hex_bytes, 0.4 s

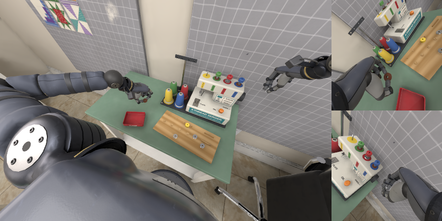R 459 344 366, 0 100 -1, 13 1 99, 3, tips 15 36 124, 24 54 125, 6 54 125, -10 43 56, -22 42 51. L -120 486 417, 0 100 0, -78 0 -63, 10, tips 18 -29 107, 18 -63 108, 6 -45 64, -10 -41 58, -22 -41 52. Base. Head 32 54. Camera 628, 0 81 58, 100 0 0

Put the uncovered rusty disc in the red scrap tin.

800800800800800800FFF80080080080080080080080080080080080080080080069BB94A99800800800FFF800800800800800800800800800800800800800800800800800800800800
